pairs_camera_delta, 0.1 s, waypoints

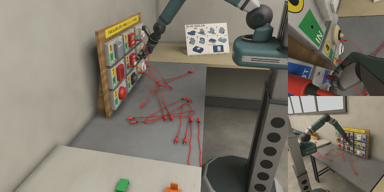R -33 -250 1464, -72 69 7, 30 22 93, 0, tips 14 37 123, 15 60 126, 7 45 63. Base. Camera 1442, -4 -89 -45

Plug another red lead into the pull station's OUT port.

position x=-3 y=+0 z=+0 rotation rx=-1.8 ry=+2.2 rz=+0.8 thumb thumb_x=+3 thumb_y=+11 thumb_z=-3 index index_x=+2 index_y=-14 index_z=-5 middle middle_x=+0 middle_y=+0 middle_z=+0 | base forward=+0 left=+0 turn_left=+0.0
